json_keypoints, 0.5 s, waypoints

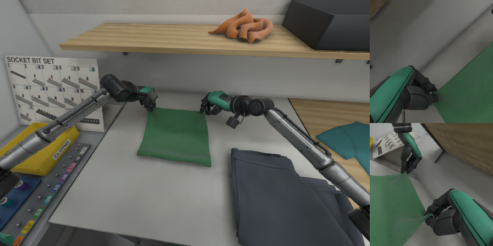R 606 1 895, 28 39 -88, 53 70 48, 0, tips 16 44 123, 23 54 126, 5 53 125, -12 48 122, -28 50 109. L 607 227 896, 17 -1 -99, -97 14 -17, 0, tips 16 -41 125, 22 -55 127, 2 -49 125, -12 -47 122, -28 -49 109. Base. Head 8 38. Camera 141 12 1295, 70 11 -71, 14 -99 -2
{"right": {"points": [572.3, -45.7, 1000.1, 601.1, -6.0, 890.1, 611.7, 7.9, 899.7], "thumb": [16.1, 43.6, 122.6], "index": [22.7, 54.1, 125.9], "middle": [4.9, 52.7, 124.9], "ring": [-12.4, 47.7, 121.7], "little": [-27.9, 49.7, 109.4]}, "left": {"points": [586.4, 228.9, 1014.2, 597.0, 228.8, 894.3, 616.5, 225.9, 897.7], "thumb": [16.1, -41.0, 125.2], "index": [22.0, -54.8, 126.9], "middle": [2.2, -49.4, 125.3], "ring": [-12.0, -46.9, 121.9], "little": [-27.5, -49.1, 109.3]}, "base": [0.0, 0.0, 0.000], "head": [0.140, 0.663]}

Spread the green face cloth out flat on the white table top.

{"right": {"points": [592.8, -47.8, 980.2, 621.6, -8.2, 870.1, 632.2, 5.7, 879.7], "thumb": [19.9, 76.2, 103.7], "index": [18.8, 31.5, 114.8], "middle": [5.0, 42.4, 119.5], "ring": [-12.4, 48.3, 121.7]}, "left": {"points": [605.6, 232.7, 994.1, 616.9, 231.6, 874.2, 636.4, 228.7, 877.7], "thumb": [20.5, -82.4, 101.4], "index": [18.7, -28.0, 114.4], "middle": [4.5, -38.7, 118.9], "ring": [-12.0, -47.2, 122.0]}, "base": [0.0, 0.0, -0.001]}
